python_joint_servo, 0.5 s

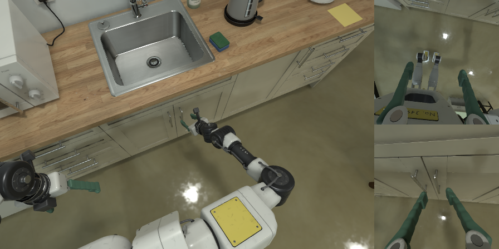R joints 45 76 -35 98 -21 -10 76, 619 -552 514, 68 15 -72, 22 -98 0, 52. L joints 170 -5 -82 98 -84 47 -160, 362 -69 928, -8 0 -100, 0 -100 0, 124. Torso joints 287. Camera 202 -369 1571, 34 -15 -93, -40 -92 0
right.servo_j([0.793, 1.335, -0.610, 1.715, -0.370, -0.177, 1.333])
right.gripper.move(0.052)
left.servo_j([2.960, -0.093, -1.426, 1.708, -1.462, 0.818, -2.799])
left.gripper.move(0.124)
torso.move(0.287)

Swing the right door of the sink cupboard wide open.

right.servo_j([0.880, 1.196, -0.627, 1.583, -0.422, -0.193, 1.244])
